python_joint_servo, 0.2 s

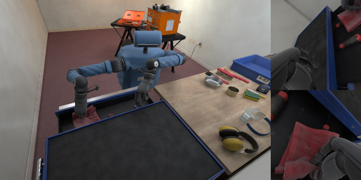R joints 132 97 -97 110 76 -101 21, 405 -577 50, -40 -10 -91, 88 -31 -35, 6, tips 13 34 124, 24 56 125, 6 57 124, -13 42 58. L joints 127 -15 -86 62 84 -63 20, 560 -237 164, 26 5 -97, -49 87 -8, 60, tips 17 -8 124, 27 -85 125, 6 -85 124, -13 -40 67. Torso joints 185. Camera 1043 -532 715, -69 34 -64, 42 91 3
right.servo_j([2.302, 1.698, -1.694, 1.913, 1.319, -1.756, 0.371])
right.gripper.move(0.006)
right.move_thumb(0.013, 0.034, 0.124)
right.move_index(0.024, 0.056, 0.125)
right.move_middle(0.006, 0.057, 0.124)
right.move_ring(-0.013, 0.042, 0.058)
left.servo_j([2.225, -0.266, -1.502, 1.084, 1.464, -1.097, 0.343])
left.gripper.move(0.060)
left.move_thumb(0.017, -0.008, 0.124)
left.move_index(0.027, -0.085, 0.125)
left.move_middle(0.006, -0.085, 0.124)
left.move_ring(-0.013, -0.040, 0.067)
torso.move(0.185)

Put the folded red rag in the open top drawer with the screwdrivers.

right.servo_j([2.297, 1.679, -1.691, 1.867, 1.369, -1.744, 0.290])
right.gripper.move(0.031)
right.move_thumb(0.017, 0.022, 0.123)
right.move_index(0.026, 0.072, 0.125)
right.move_middle(0.006, 0.072, 0.124)
right.move_ring(-0.013, 0.040, 0.065)
left.move_thumb(0.017, -0.009, 0.124)
left.move_index(0.027, -0.084, 0.124)
